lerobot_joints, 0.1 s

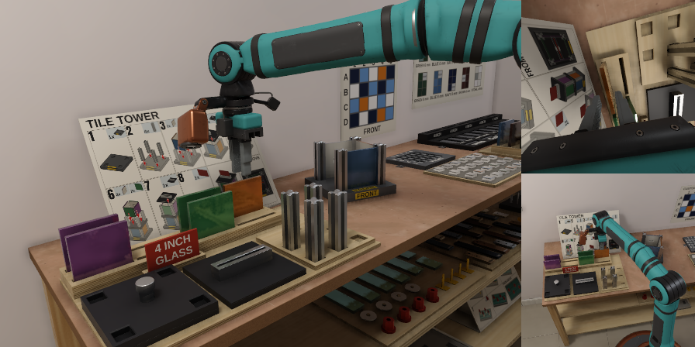R joints -32 7 89 0 84 -69, 627 356 138, 0 0 -100, -98 -19 0, 26. Base. Camera -189 708 371, 87 -42 -27, -45 -89 -5
{"j1.pos": -32.2, "j2.pos": 6.8, "j3.pos": 89.0, "j4.pos": 0.0, "j5.pos": 83.9, "j6.pos": -68.7, "grip.pos": 23, "forward.pos": 0.0, "left.pos": 0.0, "turn_left.pos": 0.0}

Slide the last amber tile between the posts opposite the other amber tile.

{"j1.pos": -32.2, "j2.pos": 6.7, "j3.pos": 89.7, "j4.pos": 0.0, "j5.pos": 83.3, "j6.pos": -68.7, "grip.pos": 23, "forward.pos": -0.1, "left.pos": 0.0, "turn_left.pos": 0.0}
